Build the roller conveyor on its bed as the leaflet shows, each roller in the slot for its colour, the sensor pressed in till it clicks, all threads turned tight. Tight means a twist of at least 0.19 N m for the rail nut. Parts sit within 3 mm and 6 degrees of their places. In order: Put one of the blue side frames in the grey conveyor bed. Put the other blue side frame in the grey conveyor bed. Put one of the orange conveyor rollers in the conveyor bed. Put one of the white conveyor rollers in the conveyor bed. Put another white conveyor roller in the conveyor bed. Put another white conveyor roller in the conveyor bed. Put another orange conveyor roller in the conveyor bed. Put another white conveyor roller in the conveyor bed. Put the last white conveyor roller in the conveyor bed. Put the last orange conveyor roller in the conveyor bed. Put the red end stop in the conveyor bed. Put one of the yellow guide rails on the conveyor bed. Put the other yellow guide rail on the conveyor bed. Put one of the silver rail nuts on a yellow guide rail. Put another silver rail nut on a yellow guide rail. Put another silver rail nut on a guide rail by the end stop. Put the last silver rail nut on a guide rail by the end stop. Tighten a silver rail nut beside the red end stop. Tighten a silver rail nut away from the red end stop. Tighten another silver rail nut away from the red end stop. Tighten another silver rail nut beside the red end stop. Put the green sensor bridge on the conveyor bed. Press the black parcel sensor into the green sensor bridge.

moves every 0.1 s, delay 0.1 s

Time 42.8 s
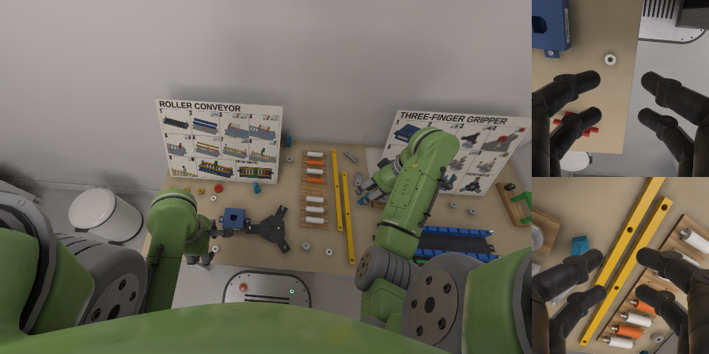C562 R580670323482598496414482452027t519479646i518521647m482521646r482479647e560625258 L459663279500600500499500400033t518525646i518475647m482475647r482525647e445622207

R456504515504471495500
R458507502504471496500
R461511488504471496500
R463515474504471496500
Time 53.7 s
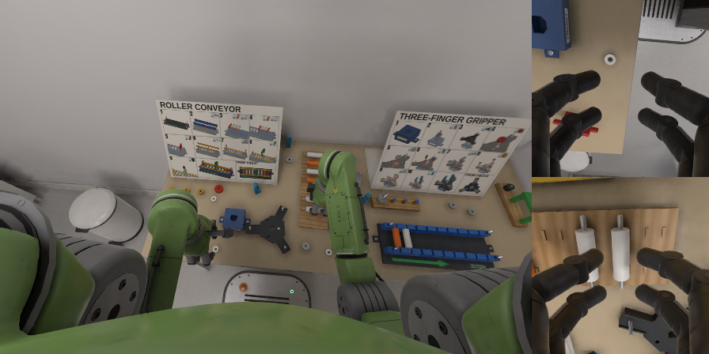C562 R544686319500600500490500400027t519479646i518522646m482521646r482479646e551633243 L460664279500600500499500400033t518525646i518475647m482475647r482525647e445624207

R500513500t500504499i500494498m500494498r500506498
R500523500t500501500i500498500m500499500r500501500
R500526499t500504499i500494498m500494498r500506498
R500522499t500499501i500502501m500502501r500498501
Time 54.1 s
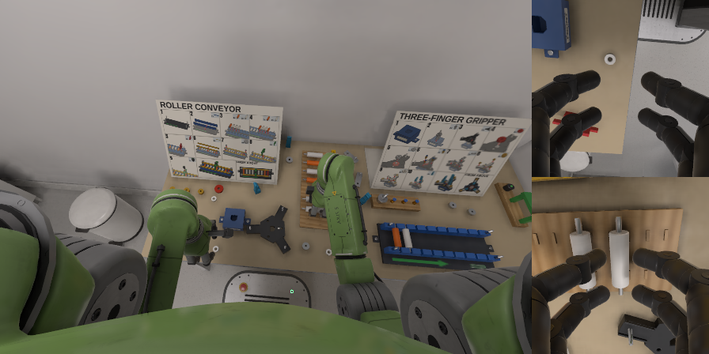C562 R545692319500600500490500401021t519482646i518518645m482518646r482482645e551635243 L460664279500600500499500400033t518525646i518475647m482475647r482525647e445624208

R500513499i500502501
hold
hold
hold
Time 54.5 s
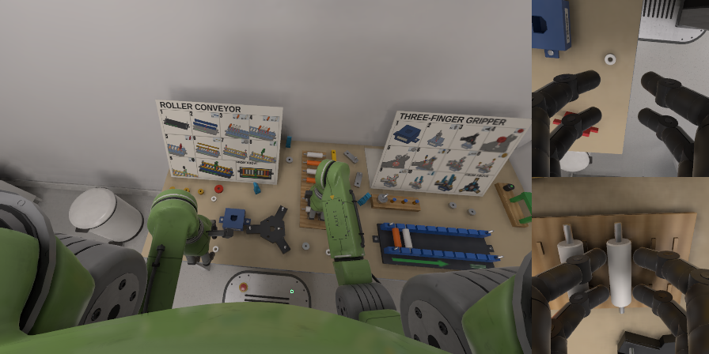C562 R544698319500600500490500401022t519481647i518519646m482519646r482481646e551636242 L460664279500600500499500400033t518525646i518475647m482475647r482525647e445624207

Rt500504500i500497500m500497500r500502500
Rt500505500i500496500m500495500r500504500
Rt500505500i500496500r500504500
Rt500500499i500496500m500495500r500504500
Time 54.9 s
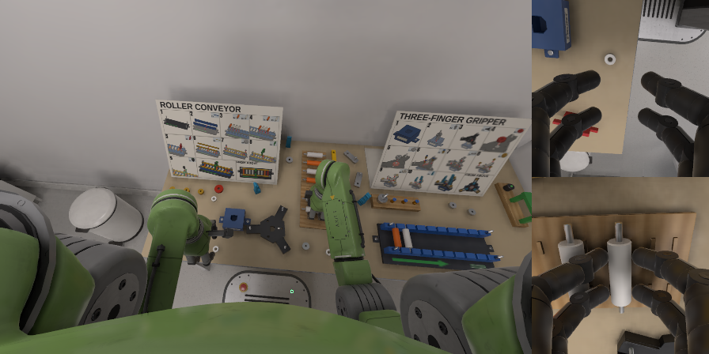C562 R544698319500600500490500401018t519483647i518517646m482517647r482482646e551636242 L460664279500600500499500400033t518525646i518475647m482475647r482525647e445624207

Rt500502499i500499500m500499500r500501500
Rt500509497i500490497m500490496r500509497
Rt500515495i500482493m500482492r500518493
Rt500517493i500477489m500477489r500523489
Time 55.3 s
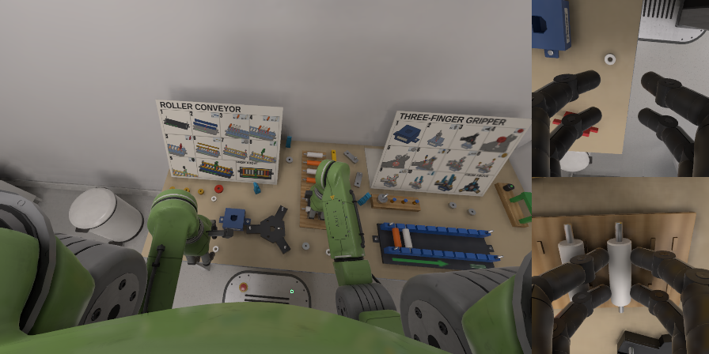C562 R544697319500600500490500400015t519484647i518516647m482516647r482484647e551636242 L460664279500600500499500400033t518525646i518475647m482475647r482525647e445624207

R501498500
R501489500r500521490
R501479501
R504471504500503501500
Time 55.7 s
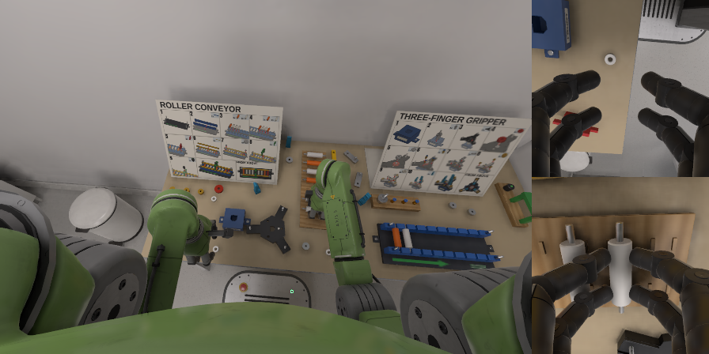C562 R545696319500600500490500400013t519486646i518515646m482515646r482486646e551636242 L460664279500600500499500400033t518525646i518475647m482475647r482525647e445624207

R510468510499507501500
R521469520498515502500
R532473527498522503500
R541478526497526504500
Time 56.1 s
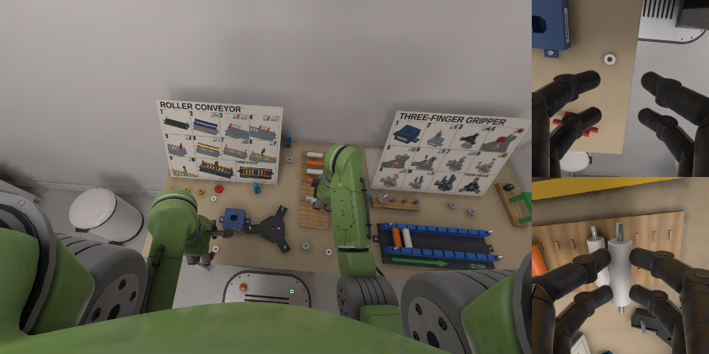C562 R549684323498600500479499402013t519486646i518515646m482515646r482486646e551633248 L460664279500600500499500400033t518525646i518475647m482475647r482525647e445624208

R544483519497528504500
R545486508497528504500
R546487496497528504500
R549488483496528504500
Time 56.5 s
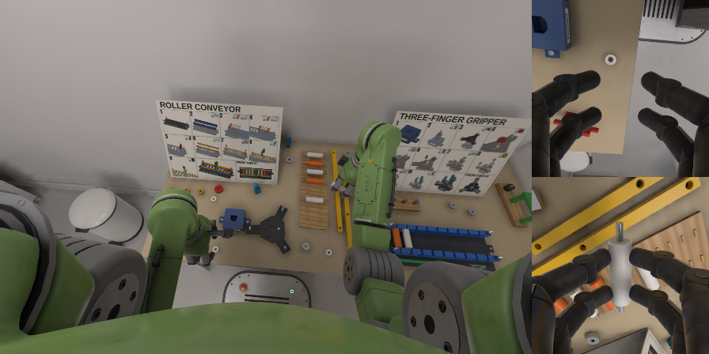C562 R566676331491600497444493418013t519486646i518515646m482515646r482486646e556629259 L460664279500600500499500400033t518525646i518475647m482475647r482525647e445624207

R551491472496527505500
R551495466496526505500e513489489 Le500501500
R550499462496525505500
R550503461496524505500
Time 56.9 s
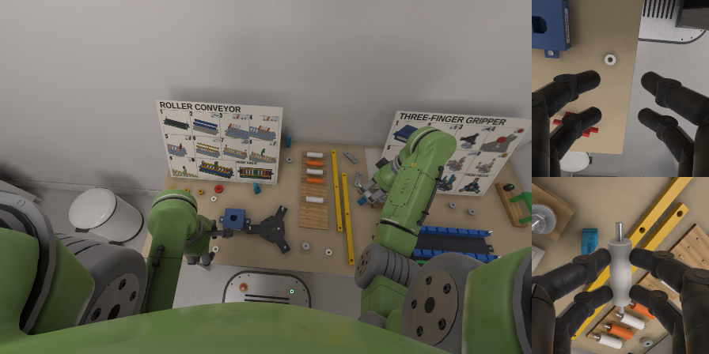C562 R587673322482598497417483447013t519486646i518515646m482515646r482486646e562626258 L459665279500600500499500400033t518525646i518475647m482475647r482525647e445624207

R550508461496522505500
R550512461496522505500
R549516462495521505500
R547520464495519504500
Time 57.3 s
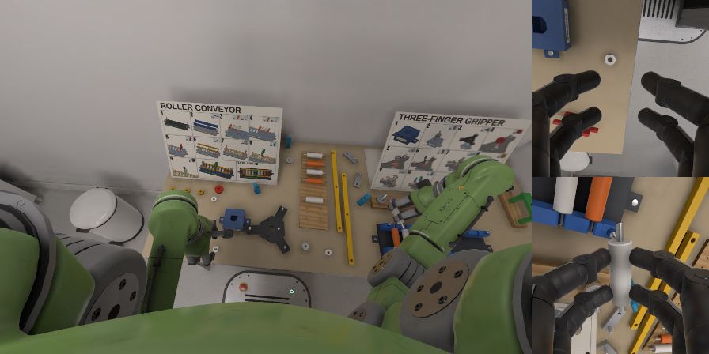C562 R608676306473596500406474478013t519486646i518515646m482515646r482486646e568625255 L459665279500600500499500400033t518525646i518475647m482475647r482525647e445625207

R542521468496517504500
R531521476497513502500
R520519485498508501500
R508511493
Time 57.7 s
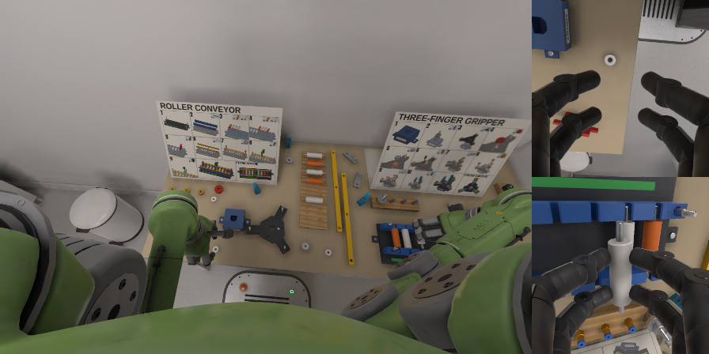C562 R624683294467594502406467502013t519486646i518515646m482515646r482486646e579627255 L459665279500600500499500400033t518525646i518475647m482475647r482525647e445625207

R501503498
hold
R499499500500500499500
R499500500
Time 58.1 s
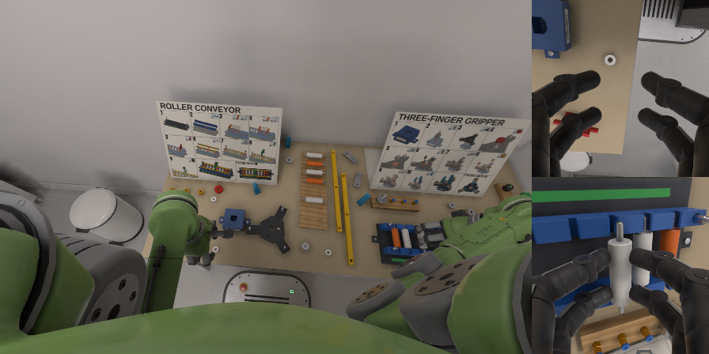C562 R628688292466594502406466507013t519486646i518515646m482515646r482486646e580628254 L459665279500600500499500400033t518525646i518475647m482475647r482525647e445625207

R499504500500500499500
R499509500
R499511500
R499511500
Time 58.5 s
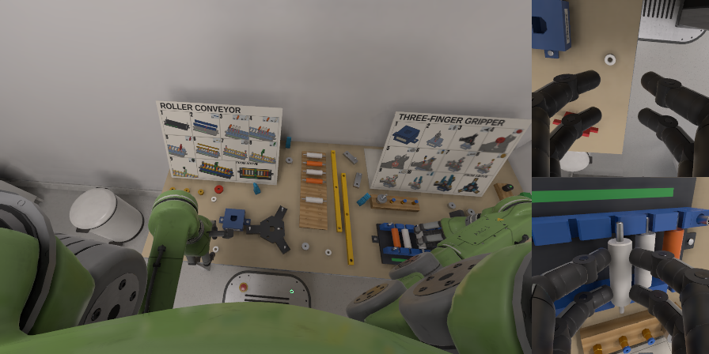C562 R628689292467594502406467507013t519486646i518515646m482515646r482486646e580629254 L459665279500600500499500400033t518525646i518475647m482475647r482525647e445625208

R499510500
R499507500
R499504500
hold
